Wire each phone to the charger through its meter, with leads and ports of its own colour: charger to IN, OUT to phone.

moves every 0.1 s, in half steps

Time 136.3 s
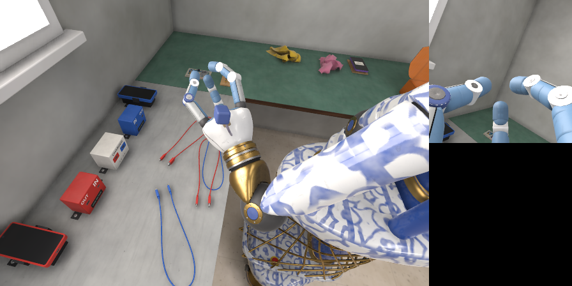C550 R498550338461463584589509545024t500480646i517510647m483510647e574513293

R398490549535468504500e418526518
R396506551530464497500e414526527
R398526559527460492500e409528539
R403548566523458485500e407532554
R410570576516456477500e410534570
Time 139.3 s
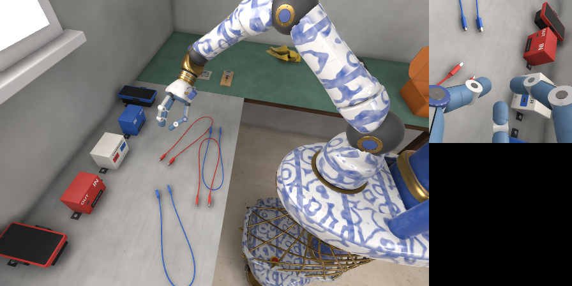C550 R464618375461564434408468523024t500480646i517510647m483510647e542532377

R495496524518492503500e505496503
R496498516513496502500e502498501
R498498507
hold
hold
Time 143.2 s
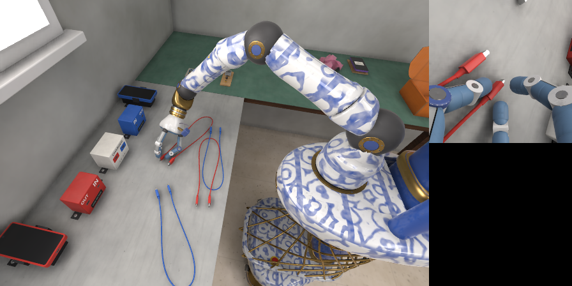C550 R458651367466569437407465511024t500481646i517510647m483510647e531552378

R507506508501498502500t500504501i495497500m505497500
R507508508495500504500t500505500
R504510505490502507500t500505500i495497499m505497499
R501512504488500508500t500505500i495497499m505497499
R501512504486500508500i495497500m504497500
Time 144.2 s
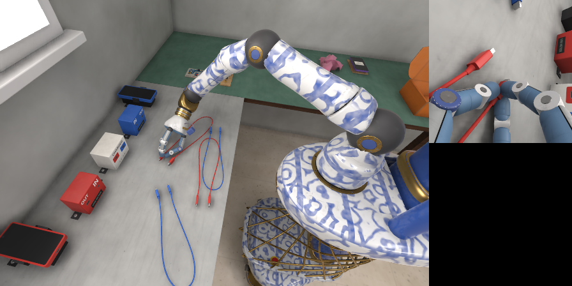C550 R459652369460556427411458516005t500491646i507504647m490508646e533559386

Rt500508496i489493491m511491493
Rt500509495i487492491m513490492
hold
Ri500500501m511491493
Ri499500501m507494496
hold
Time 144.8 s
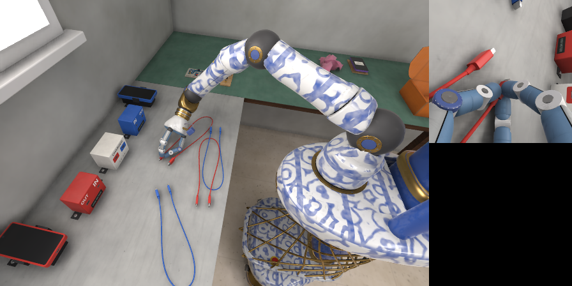C550 R459652369460556427411458516004t500492645i508505647m492508646e533559386

Rt500505497i497498499
hold
Ri496498499
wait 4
R499486498
R496464495502504499500
R489436470504518499500
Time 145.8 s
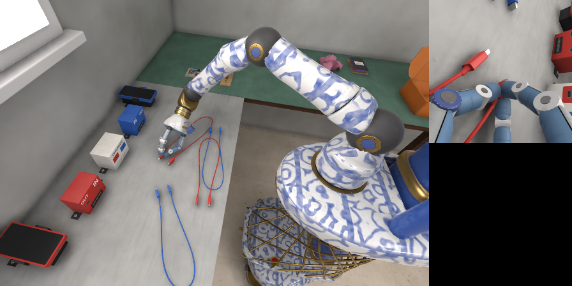C550 R459649368460557428411458517003t500492645i507504648m491508646e534556385

R480426439503536495500
R475438407498546486500i498499500e522402448
R471460388491550478500
R471478379484550475500
R470486375481548476500
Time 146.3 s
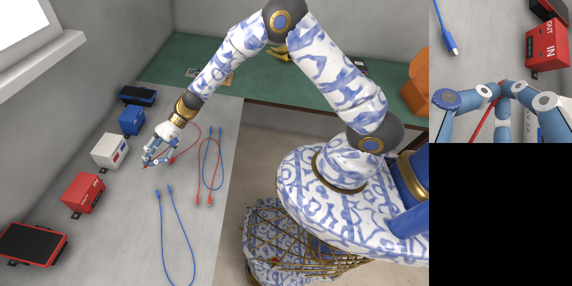C550 R452637348444561443418469548003t500492645i507504648m491508646e537535372

R470492375476548476500
R471494379472546477500
R473496387469544480500
R475498395463542482500
R477502407458538485500
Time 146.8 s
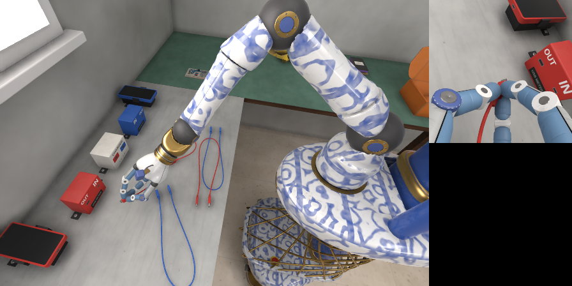C550 R444635315435560454445504583003t500492645i507504648m491508646e532533358

R476502417455536488500
R479504427452532491500
R481504435448530494500
R482504445448528499500e470546490
R483506449446526501500e469554494
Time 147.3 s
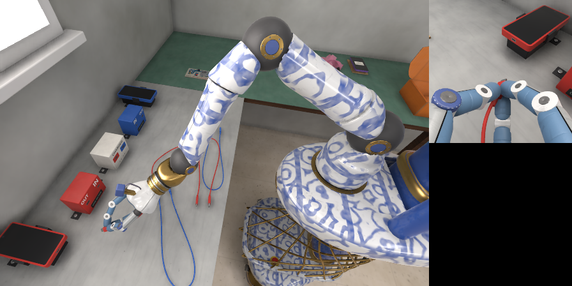C550 R438636296425545450471545584003t500492645i507504648m491508646e525542352

R483510451447524503500
R484512453445524506500
R481514456446526509500
R476518461449526511500
R469522472455526509500
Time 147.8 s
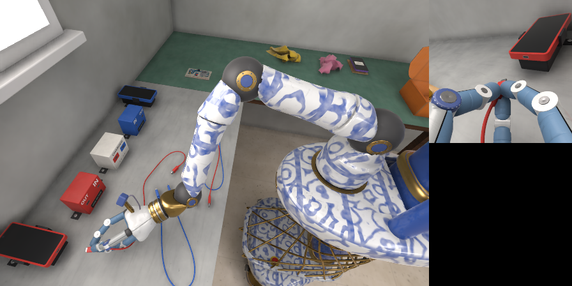C550 R432638284413517454484579559003t500492645i507504648m491508646e517563351

R464526483463526509500
R467524493475520507500
R475518501485514504500
R487508504
hold
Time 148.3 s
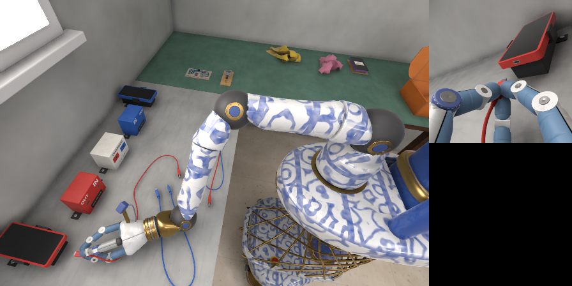C550 R425643283406504465488589544003t500492645i507504648m491508646e514579348

R499500498501500502500
hold
R500500500
hold
hold
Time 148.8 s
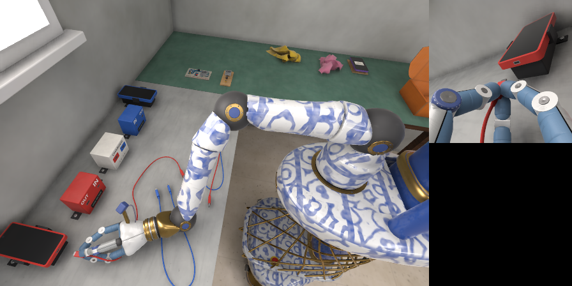C550 R425643283406503465487589544003t500492645i507504648m491508646e514579347

hold
hold
hold
hold
hold
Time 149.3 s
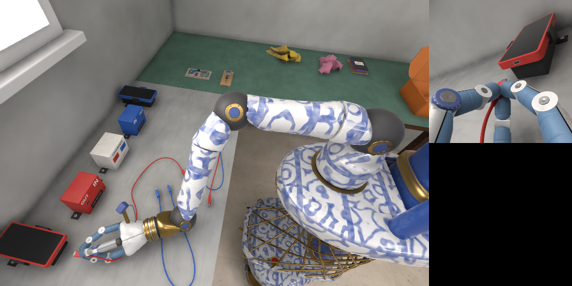C550 R425643283406503465487589544003t500492645i507504648m491508646e514579347

hold
hold
hold
hold
R497498503499502498500
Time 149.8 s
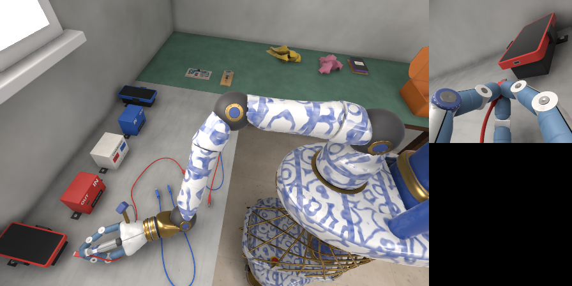C550 R425643283406503465487589544003t500492645i507504648m491508646e514579347

R493498504499504498500
R488496508499508498500
R484496509499508498500
R482494511501508498500
R482494509501508498500
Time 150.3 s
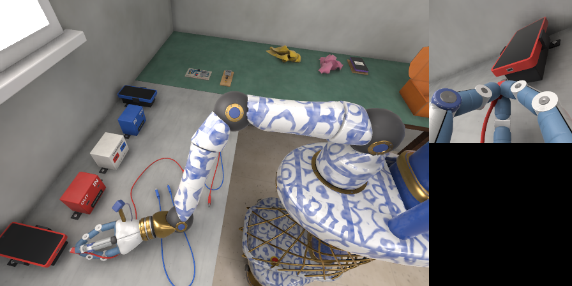C550 R421642285405505471491589544003t500492645i507504648m491508646e514579347

R483496507
R485498504500504500500
hold
R498500501
Re500494492
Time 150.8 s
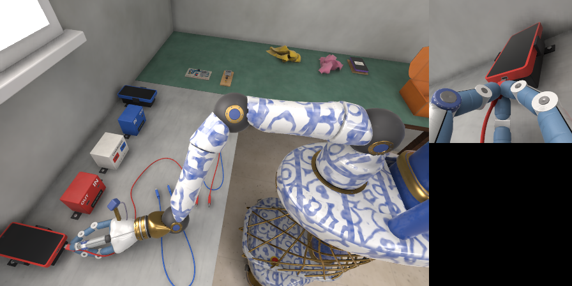C550 R419641286404506474493589545003t500492645i507504648m491508646e514579346

hold
hold
hold
R498500499
R495500497
R493502496
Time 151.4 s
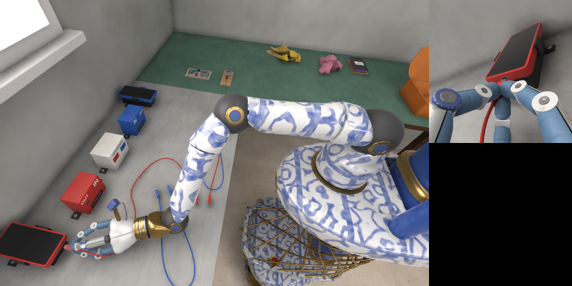C550 R418642286404506474493589545003t500492645i507504648m491508646e514579344

R495502497
R495502497
R496502499
R495502497
R495502497
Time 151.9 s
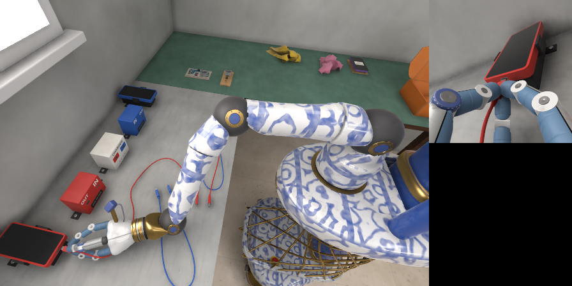C550 R416642285404506474493589545003t500492645i507504648m491508646e514580343

R495502497
R495504497
R495502497
R495502497
R495502497
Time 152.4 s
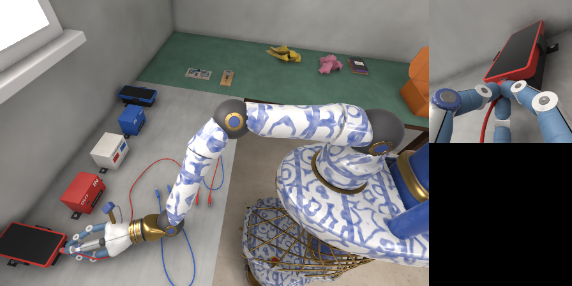C550 R415643284404506474493589545003t500492645i507504648m491508646e514581342

R495502497
R495502497
R495502497
R495502497
R495502497
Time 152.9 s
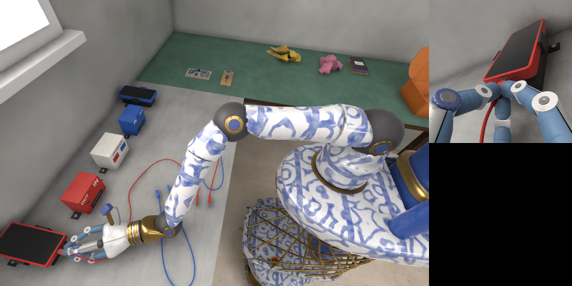C550 R414644284404506474493589545003t500492645i507504648m491508646e514583341

R501498502
hold
hold
hold
hold
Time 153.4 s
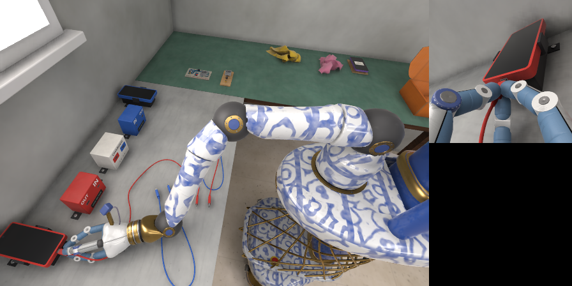C550 R414644284404506474493589545003t500492645i507504648m491508646e514582341

R500500500
hold
R498500501498498501500
hold
R496500501
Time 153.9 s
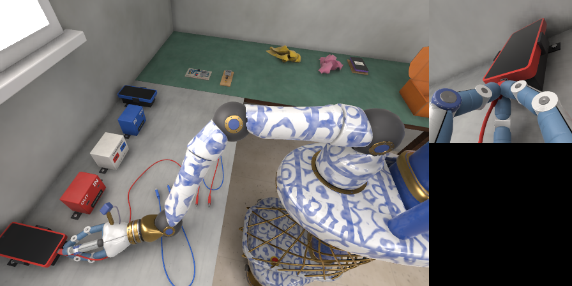C550 R414644284404505473492590544003t500492645i507504648m491508646e514583342

R494500500
hold
hold
hold
Rt500513495i497499497m512489491
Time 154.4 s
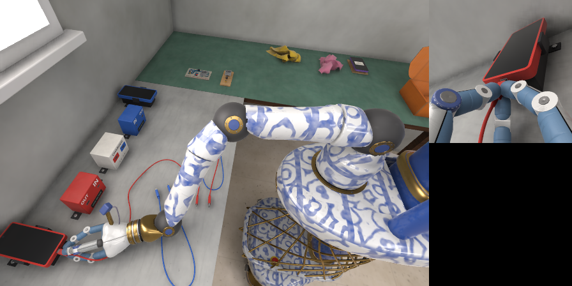C550 R414644284404505473492590544003t500492645i507504648m491508646e514583342

Rt500515493i498499497m514487489
hold
hold
Ri497498497m513485489
hold
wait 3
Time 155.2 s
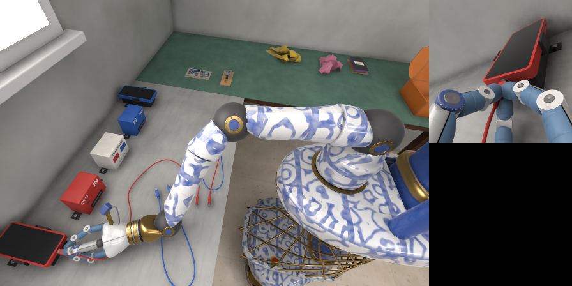C550 R413644284404505473492590544002t500494645i507505646m492510646e514583342

R494498500500504500500
R494498500500508500500
R493500498498512501500
R491500498498512501500
R489498499498508501500
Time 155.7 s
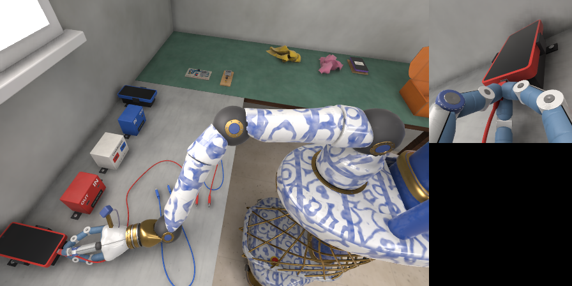C550 R413644283403505478495590543002t500495645i507505646m492510646e514584339

R488498501498506501500
R488498503
hold
hold
hold
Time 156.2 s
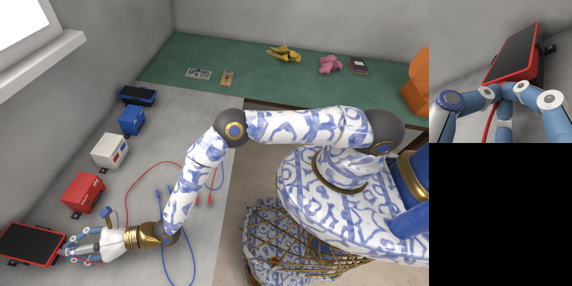C550 R412643283402505481496590543002t500495645i507505646m492510645e514585338

R490498503
R488498503
R488498503
R487496504
hold
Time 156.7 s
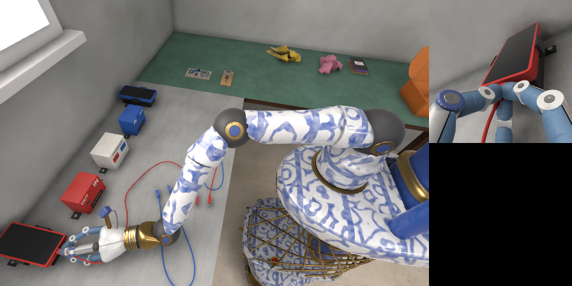C550 R412643283402505481496590543002t500495644i507505646m492510645e514585338

hold
hold
R496500501t500487502i508504501m493499501
R502502499t500482503i512506501m490500502
R503504497t500481502i512506501m489500502
R505504496t500492501i505502501m490500502
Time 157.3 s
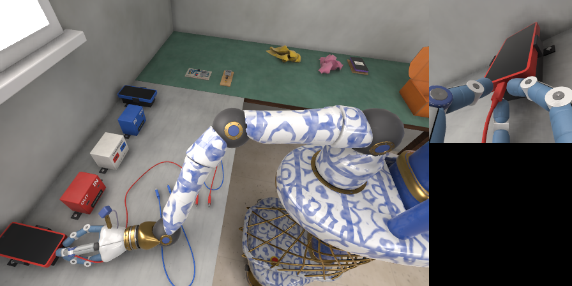C550 R412644283402505481496590543022t500479647i516509646m485509646e513585338

R504504499t500501500m495500501
R504504501t500505500i498499500
R505504503
R509502508m499503501
R511498518
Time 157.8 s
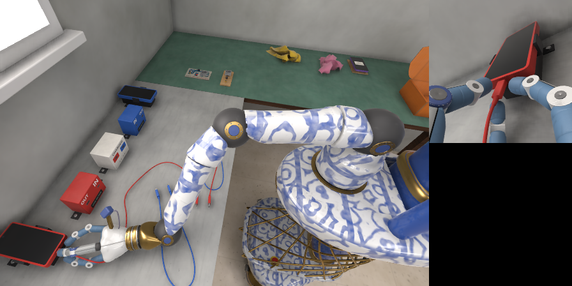C550 R413644284402504481496590542022t500481647i516509647m482506647e514585339

R516494527m500504500
R522478531m501504500
R528462531m502501499
R531446526
R530438518m502499500
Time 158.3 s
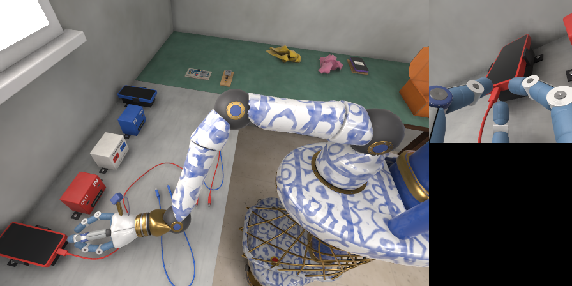C550 R419639290402505481496590543023t500482647i516509647m483511647e514575347

R528442511m501499500
R524454503
R513474500
R504488499
hold
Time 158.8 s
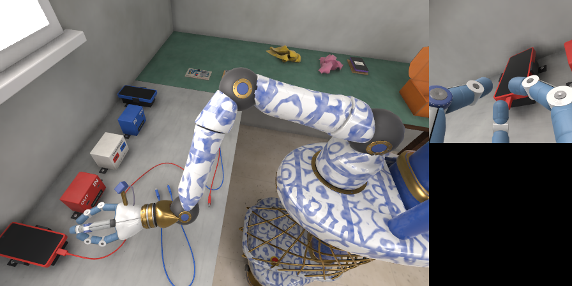C550 R424628292402505481496590543022t500482647i516509647m484510647e516566351

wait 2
R502500499
R505500496 B502498500
R506500492 B504497500
R507500490 B505495500
R509500487 B506494500
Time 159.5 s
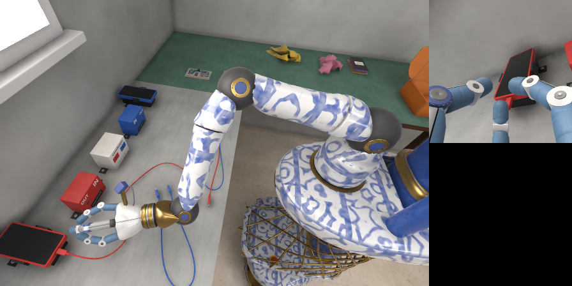C550 R424628292402504481496590543022t500482647i516509647m484510647e515566351

R514498483 B507493500
R513500482 B509492500
R515500479 B510491500
R517500478 B510490500
R518500476e498496480 B511490500
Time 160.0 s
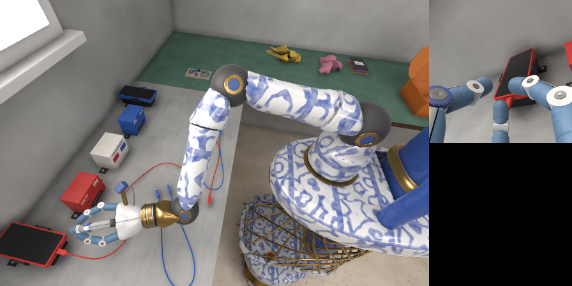C550 R424627292402505481496590543022t500482647i516509647m484510647e511566354

R519498473 B512490500
R519500472 B512489500
R519500474 B512488500
R523498472 B512488500
R521500473 B513489500
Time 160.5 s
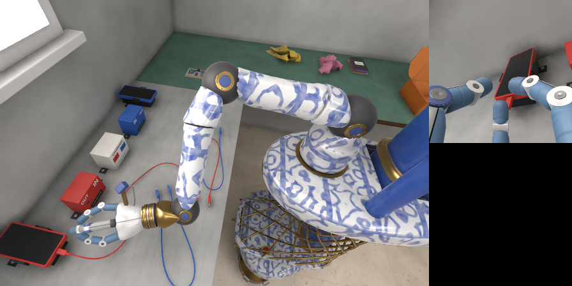C550 R425627292402504481496590543022t500482647i516509647m484510647e506566356

R519500474 B512489500
R517500474 B512489500
R518498476 B511489500
R517500478 B511490500
R515500481 B509491500
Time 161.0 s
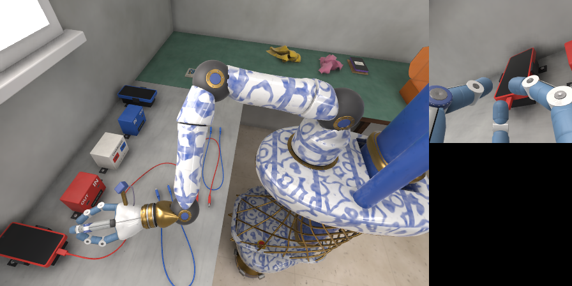C550 R424627292402504481496590543022t500482647i516509647m484510647e500567359

R513500482 B508492500
R514498483 B507493500
R511498486 B507495500
R507500490 B505496500
R506500492 B503497500
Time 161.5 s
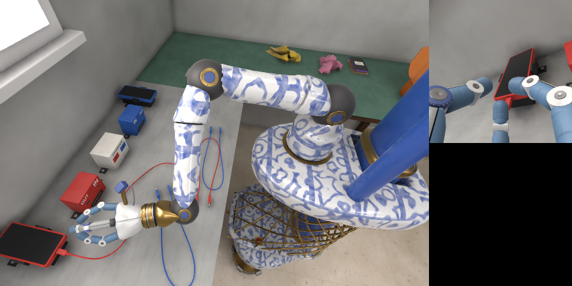C550 R424628292402505481496590543022t500482647i516509647m484510647e497567360

B502498500
R502498499
hold
hold
hold
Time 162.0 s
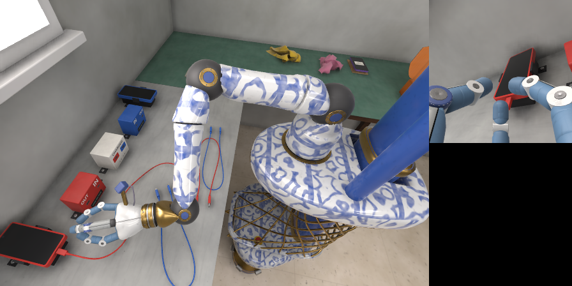C550 R424627292402504481496590543022t500482647i516509647m484510647e497567360

hold
R506484498
R512468499
R520448496
R526436495
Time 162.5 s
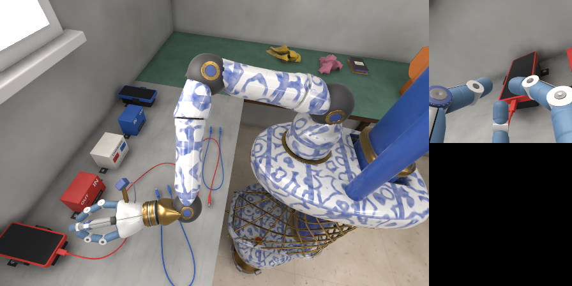C550 R427622292402504481496590543022t500482647i516509647m484510647e498562361

R527428494
R528428496
R522442496
R516456497
R508478498
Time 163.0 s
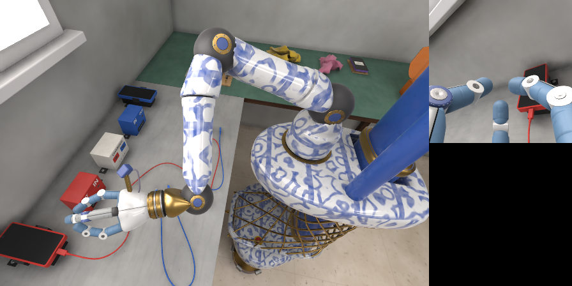C550 R433606291402505481496590543022t500482647i516509647m484510647e502550363

R502492499
hold
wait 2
R498498501501500502500
R492492502505498509500
R487482504509496518500
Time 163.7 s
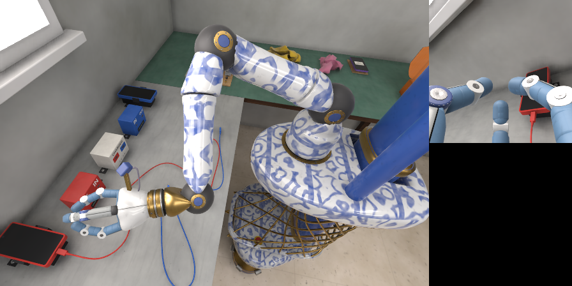C550 R433604291402502481494590544022t500482647i516509647m484510647e502549363

R478470504516492527500
R476460503521490536500
R475454501527488544500
R480450497532486551500
R488446493538482560500
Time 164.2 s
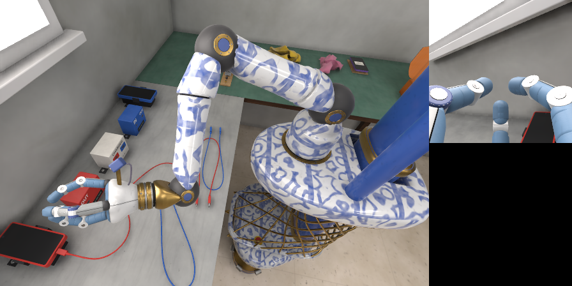C550 R427595291406479472466575557022t500482647i516509647m484510647e502549361

R502448491544478564500
R516456485549472569500e499502496
R532468482553468574500
R547486484557464575500
R563508486562458576500
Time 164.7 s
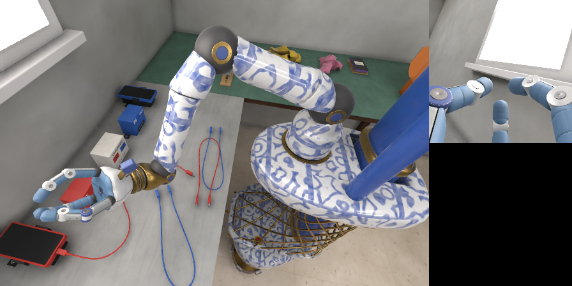C550 R434583286445450433421504561022t500482647i516509647m484510647e503548359

R574532497564454575500
R582558516565448573500
R582576538567444566500
R581588564569440559500
R573592587569440551500
